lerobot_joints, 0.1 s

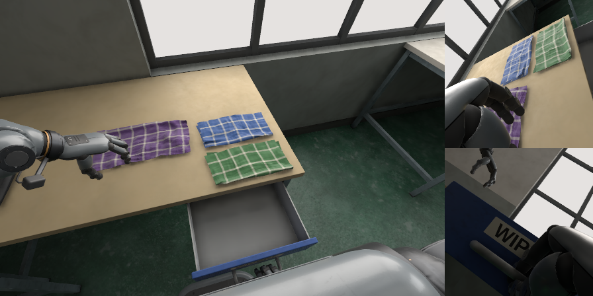R joints -35 43 -55 81 -137 -76 158, 174 -148 641, 79 19 -58, 57 13 81, 0, tips 17 42 122, 24 53 126, 6 49 122, -13 47 121. L joints 65 96 -78 132 101 -31 -18, 494 200 891, 2 -4 -100, -49 87 -5, 59, tips 17 -9 124, 27 -85 125, 6 -85 125, -16 -85 121. Torso joints 604. Base. Head -14 52. Camera 144 -18 1352, 59 -15 -80, -24 -97 0
{"right_j1.pos": -34.6, "right_j2.pos": 43.1, "right_j3.pos": -54.7, "right_j4.pos": 81.5, "right_j5.pos": -137.0, "right_j6.pos": -75.5, "right_j7.pos": 158.3, "right_grip.pos": 0, "right_thumb_x.pos": 16.9, "right_thumb_y.pos": 41.8, "right_thumb_z.pos": 122.2, "right_index_x.pos": 24.0, "right_index_y.pos": 53.1, "right_index_z.pos": 125.6, "right_middle_x.pos": 5.6, "right_middle_y.pos": 48.8, "right_middle_z.pos": 122.0, "right_ring_x.pos": -12.6, "right_ring_y.pos": 47.3, "right_ring_z.pos": 121.0, "left_j1.pos": 65.4, "left_j2.pos": 96.4, "left_j3.pos": -78.5, "left_j4.pos": 132.1, "left_j5.pos": 100.6, "left_j6.pos": -30.9, "left_j7.pos": -17.8, "left_grip.pos": 62, "left_thumb_x.pos": 16.6, "left_thumb_y.pos": -9.0, "left_thumb_z.pos": 123.6, "left_index_x.pos": 27.0, "left_index_y.pos": -85.1, "left_index_z.pos": 125.1, "left_middle_x.pos": 5.6, "left_middle_y.pos": -84.6, "left_middle_z.pos": 124.7, "left_ring_x.pos": -16.0, "left_ring_y.pos": -84.9, "left_ring_z.pos": 120.8, "t1.pos": 603.9, "forward.pos": 0.0, "left.pos": 0.0, "turn_left.pos": 0.0, "pan.pos": -14.1, "tilt.pos": 52.0}

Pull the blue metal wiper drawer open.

{"right_j1.pos": -35.2, "right_j2.pos": 43.3, "right_j3.pos": -55.0, "right_j4.pos": 81.5, "right_j5.pos": -137.4, "right_j6.pos": -76.1, "right_j7.pos": 157.9, "right_grip.pos": 0, "right_thumb_x.pos": 18.9, "right_thumb_y.pos": 63.8, "right_thumb_z.pos": 112.2, "right_index_x.pos": 22.0, "right_index_y.pos": 31.1, "right_index_z.pos": 115.6, "right_middle_x.pos": 5.6, "right_middle_y.pos": 46.0, "right_middle_z.pos": 120.5, "right_ring_x.pos": -13.0, "right_ring_y.pos": 47.2, "right_ring_z.pos": 121.0, "left_j1.pos": 65.4, "left_j2.pos": 96.6, "left_j3.pos": -78.5, "left_j4.pos": 132.3, "left_j5.pos": 100.5, "left_j6.pos": -30.8, "left_j7.pos": -17.8, "left_grip.pos": 62, "left_thumb_x.pos": 16.7, "left_thumb_y.pos": -8.7, "left_thumb_z.pos": 123.6, "left_index_x.pos": 26.9, "left_index_y.pos": -85.3, "left_index_z.pos": 125.1, "left_middle_x.pos": 5.6, "left_middle_y.pos": -84.0, "left_middle_z.pos": 124.7, "left_ring_x.pos": -15.9, "left_ring_y.pos": -84.4, "left_ring_z.pos": 120.8, "t1.pos": 604.0, "forward.pos": 0.0, "left.pos": 0.0, "turn_left.pos": 0.0, "pan.pos": -14.0, "tilt.pos": 51.9}
